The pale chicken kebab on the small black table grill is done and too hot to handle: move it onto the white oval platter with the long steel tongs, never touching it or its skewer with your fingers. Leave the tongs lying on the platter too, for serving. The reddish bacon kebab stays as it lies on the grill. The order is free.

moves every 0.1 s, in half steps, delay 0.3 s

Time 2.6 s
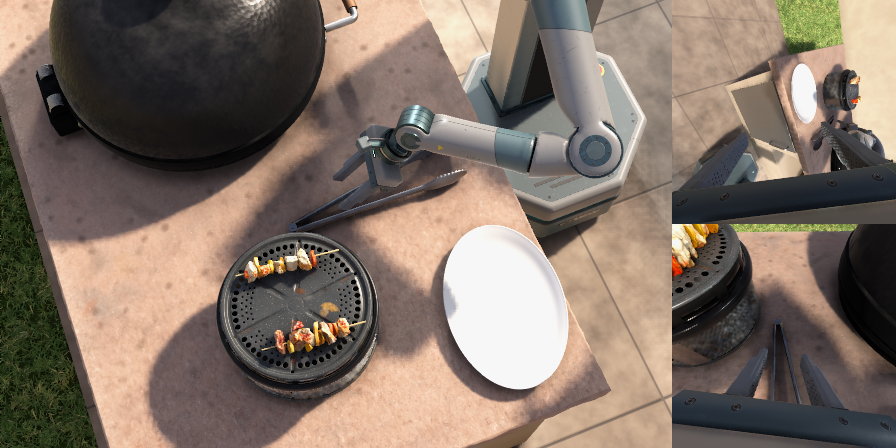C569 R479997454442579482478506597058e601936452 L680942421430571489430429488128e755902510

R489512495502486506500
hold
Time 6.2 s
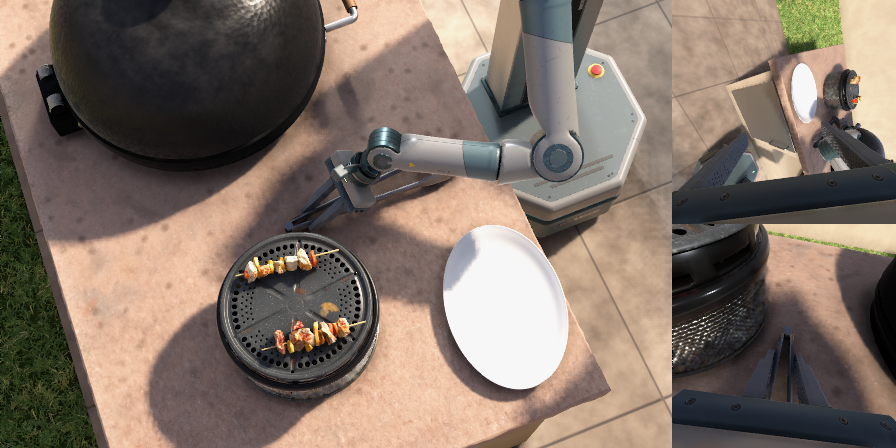C569 R461999446438573472460500591033e588960461 L680942422430571489430429488128e755902511

R449376488493502512500e466448467
R449376495494504513500
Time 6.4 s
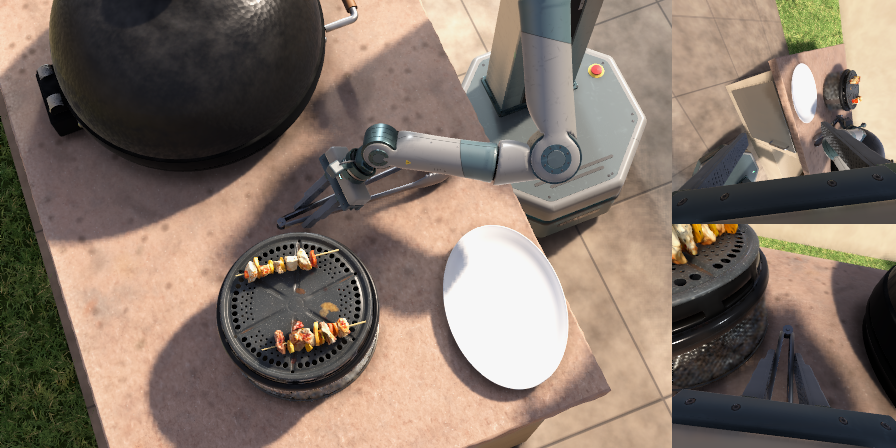C569 R457999444435571472460500592033e585954457 L680942422430571489430429488128e755902511

R452376503494506513500
R455374515494510513500
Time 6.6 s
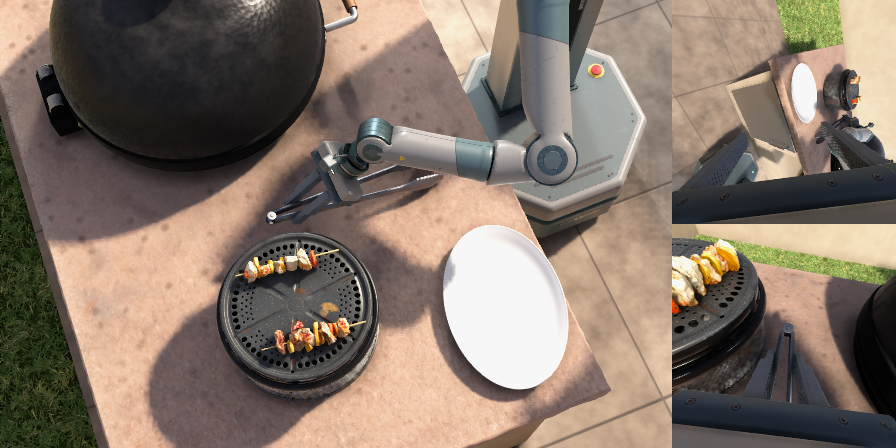C569 R452989442433568471460500592033e581949454 L680942422430571489430429488128e755901511

R460374526494514513500e481444474
R465374535494516516500e489442476
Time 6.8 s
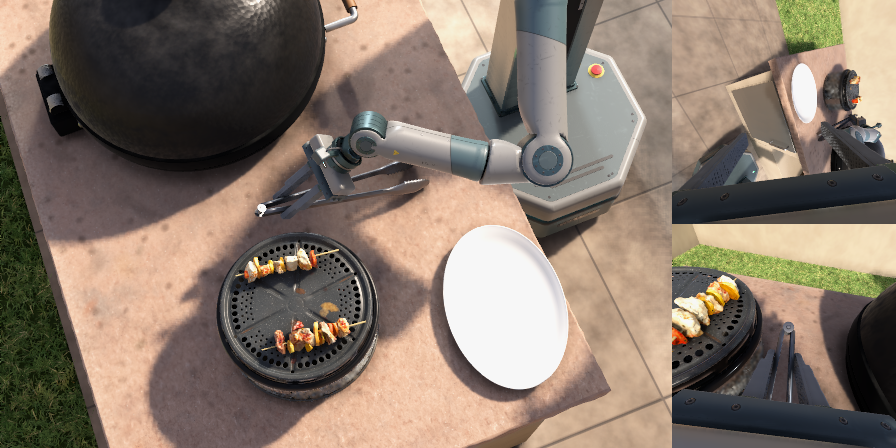C569 R449981442430566471461500592033e580947453 L680942422430571488430429488128e755901511

R476378540494518516500
R489384541495518518500
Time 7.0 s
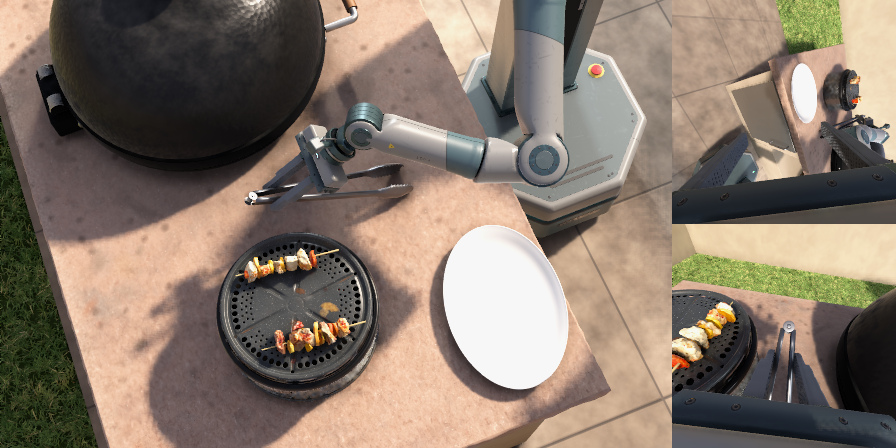C569 R444967444426562473465500594033e575940450 L680942422430571489430429488128e755901511

R502394539495516518500
R516408532497512517500
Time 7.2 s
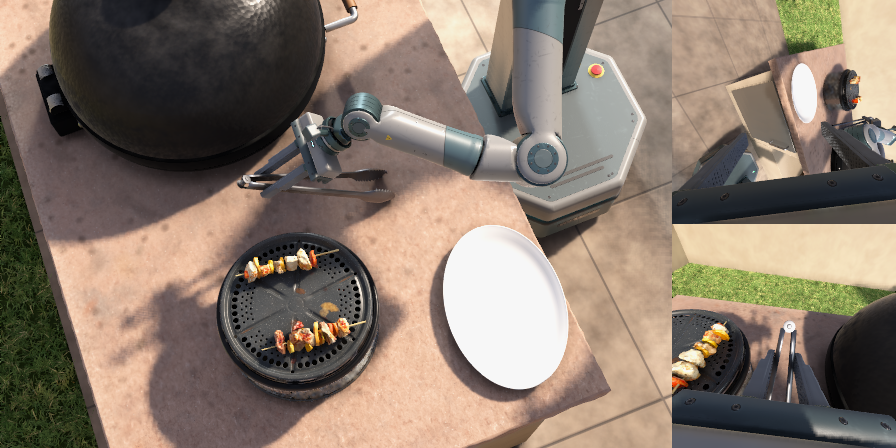C569 R441956447422557476470500595033e574935447 L680942422430571489430429488128e755901511

R528422527495510515500e546482496
R536436522497506514500e548486500
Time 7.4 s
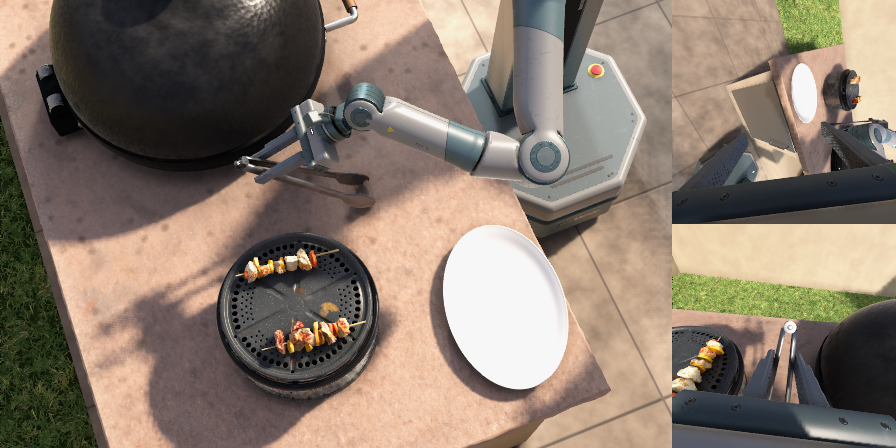C569 R441947450418553479475500597033e576932446 L680942422430571489430429488128e755901511

R541446519498504511500
R543450517498504508500
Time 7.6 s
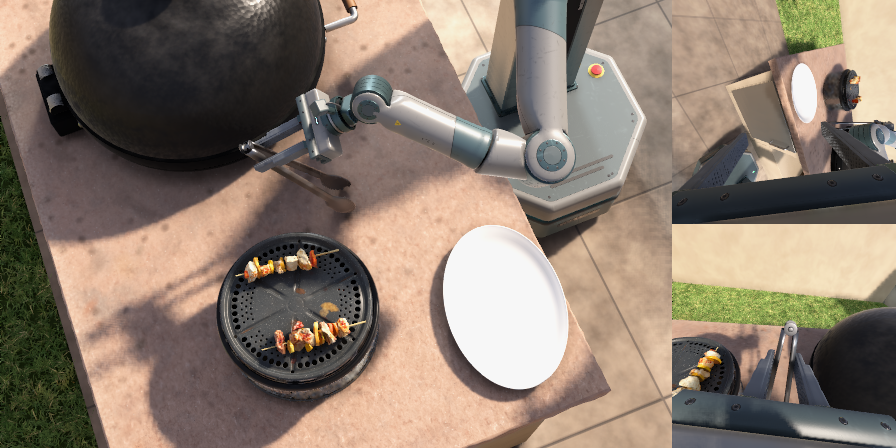C569 R442941452415550481478500597033e577931446 L680942422430571489430429488128e755901511

R543452515497504507500
R541448511
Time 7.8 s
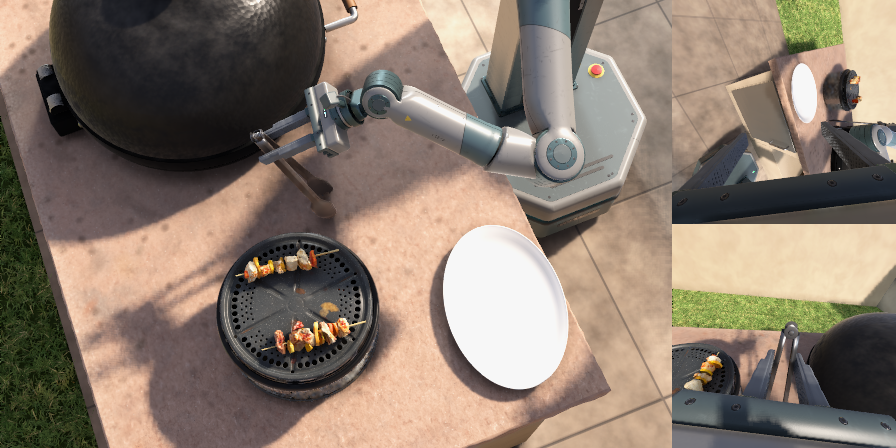C569 R445936454413546482479500598033e581930446 L680942422430571489430429488128e755901511

R537438509
R528420503e528436489
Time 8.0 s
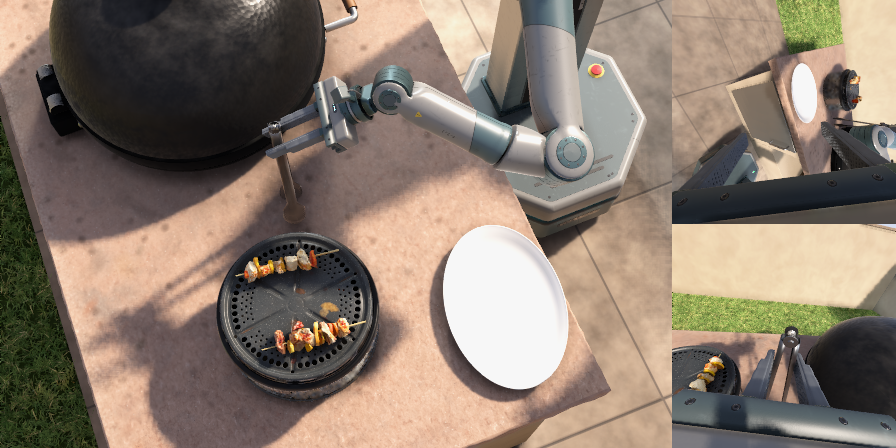C569 R450931455412544483481500598033e586928446 L680942422430571489430429488128e755901511

R519402500e517420486
R508386495e509404485
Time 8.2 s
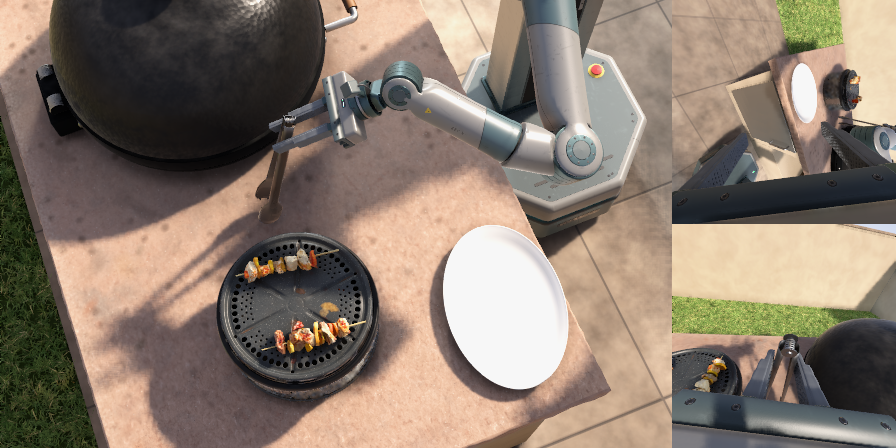C569 R453927455411543483481500598033e588927446 L680942422430571489430429488128e755901511

R502374489e506394487
R500368488499500503500e506394491
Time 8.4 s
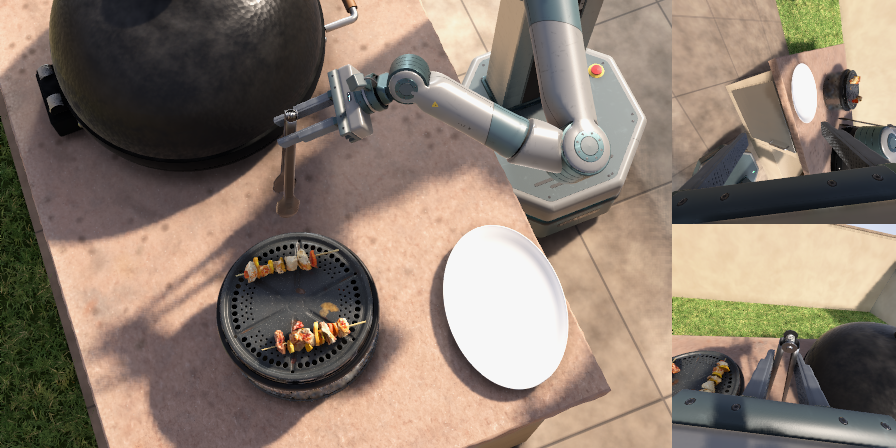C569 R456918455411543483481500598033e591918444 L680942422430571489430429488128e755901511

R500366486
R501368483
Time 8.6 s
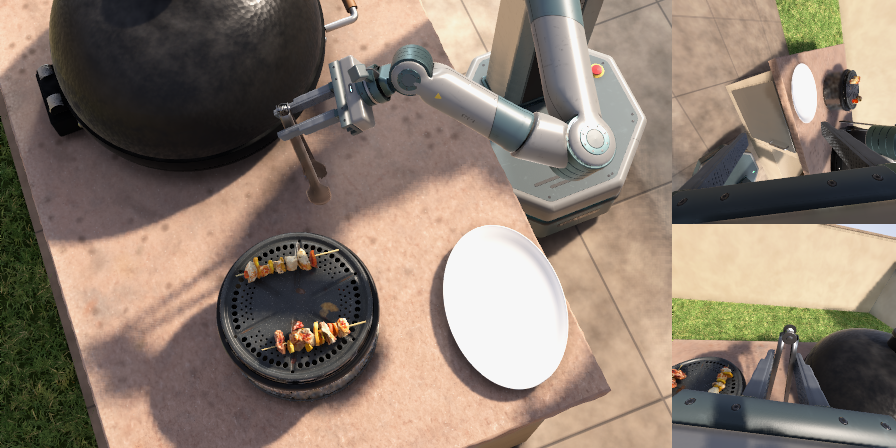C569 R456911454411543483481500598033e591914443 L680942422430571489430429488128e755901511

R501374476
R499390458
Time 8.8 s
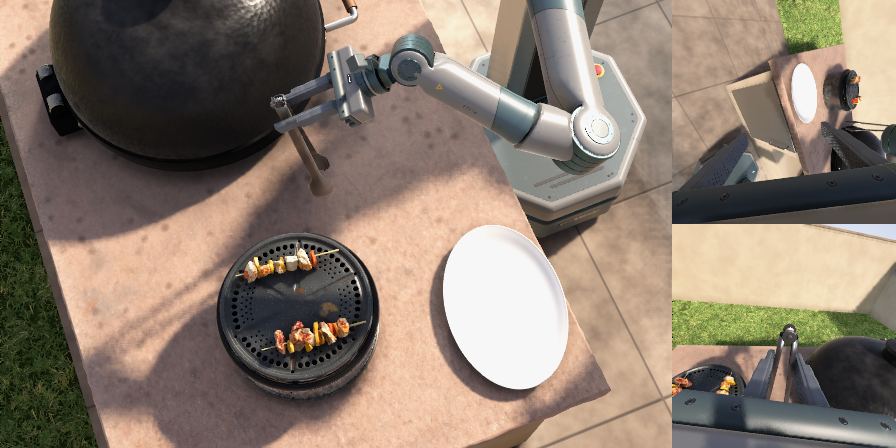C569 R456899453411543483481500598033e590903442 L680942422430571489430429488128e755901511

R498410439
R497438416
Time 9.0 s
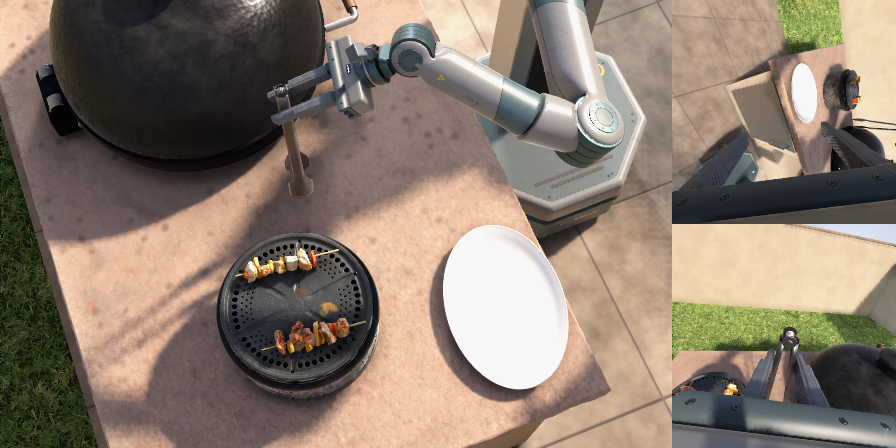C569 R456885450411542483481500598033e589890442 L680942422430571489430429488128e755901511

R495460398
R495482383
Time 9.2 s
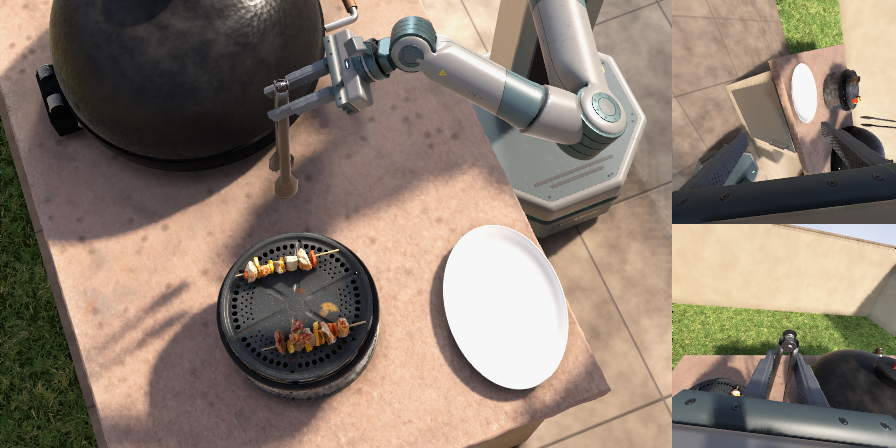C569 R455876445411543483482500598033e589885443 L680942422430571488430429488128e755901511

R495492379
R496498385
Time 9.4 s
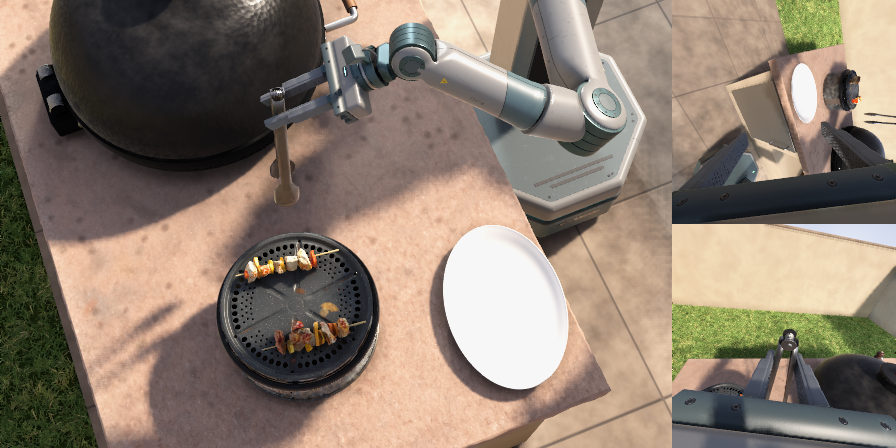C569 R455873439411543483482500598033e589884443 L680942422430571488430429488128e755901511

R496498400
R498498427
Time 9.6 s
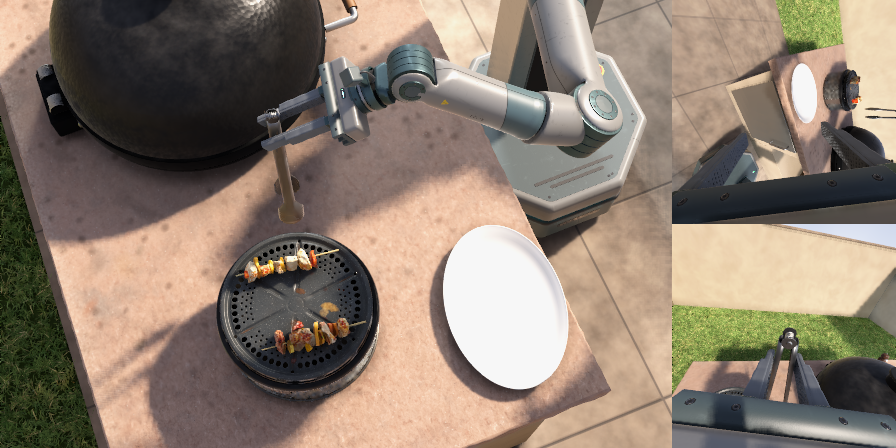C569 R454872425411543484482500598033e586886442 L680942422430571489430429488128e755901511

R500496452
R502496477
